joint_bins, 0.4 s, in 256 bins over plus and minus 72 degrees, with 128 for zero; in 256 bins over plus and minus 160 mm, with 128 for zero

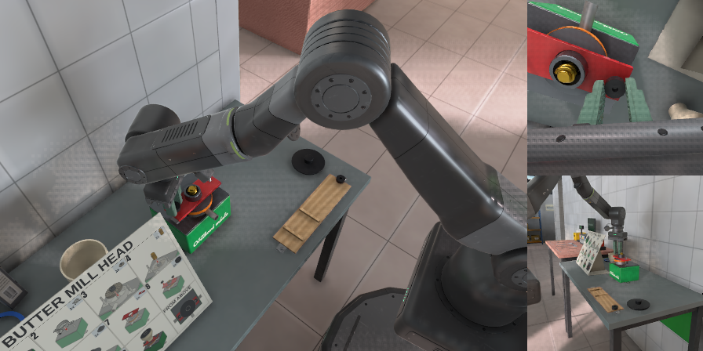R joints -19 59 61 0 60 2, 676 145 149, 0 0 -100, -30 95 0, 23. Torso joints 412. Base. Camera 283 482 868, 29 -55 -78, -87 -50 3

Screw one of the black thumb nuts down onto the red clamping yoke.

128 128 128 128 128 206 42 128 128 128 128
